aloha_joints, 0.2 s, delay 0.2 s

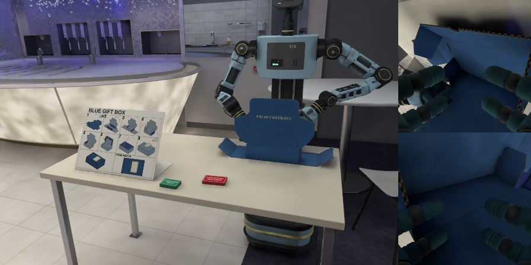R joints 12 24 -25 96 61 -64 -78, 485 -66 90, 25 67 -69, -23 74 64, 37, tips 19 -26 111, 19 27 111, -19 26 111, -19 -27 111. L joints -11 62 -41 134 40 -29 -49, 310 79 107, 35 -68 -64, 34 73 -59, 37, tips 19 27 111, 19 -26 110, -19 -26 110, -19 26 110. Torso joints 769. Base. Camera 1901 187 612, -88 -35 -32, -35 94 -4
[-0.190, 1.079, -0.712, 2.335, 0.700, -0.510, -0.859, 0.33, 0.019, 0.027, 0.111, 0.019, -0.026, 0.110, -0.019, -0.026, 0.110, -0.019, 0.026, 0.110, 0.211, 0.416, -0.438, 1.675, 1.057, -1.118, -1.365, 0.33, 0.019, -0.026, 0.111, 0.019, 0.027, 0.111, -0.019, 0.026, 0.111, -0.019, -0.027, 0.111, 0.769, 0.000, 0.000, 0.000]

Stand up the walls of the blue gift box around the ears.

[-0.031, 1.036, -0.788, 2.217, 0.857, -0.493, -0.974, 0.32, 0.019, 0.026, 0.111, 0.019, -0.027, 0.110, -0.019, -0.026, 0.111, -0.019, 0.026, 0.111, 0.203, 0.410, -0.433, 1.655, 1.075, -1.102, -1.391, 0.35, 0.018, -0.031, 0.113, 0.019, 0.027, 0.111, -0.019, 0.026, 0.110, -0.019, -0.027, 0.111, 0.768, 0.000, 0.000, 0.000]
